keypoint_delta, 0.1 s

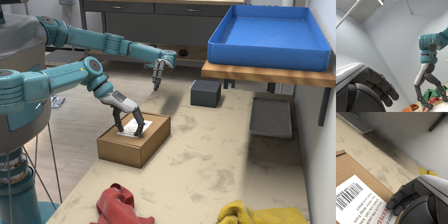R -126 534 990, 6 100 5, 93 -4 -37, 43, tips 15 18 125, 22 76 125, 4 76 125. L -46 468 1216, -18 57 -80, -5 81 59, 31, tips 15 -24 124, 21 -70 125, 4 -70 126. Base. Camera 621, 0 43 90, 100 1 0

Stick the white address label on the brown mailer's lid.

R501497497490499504498501500i500500500m498507503 L501501499500503503500496498t500500500i500500500m500500499 B500500500
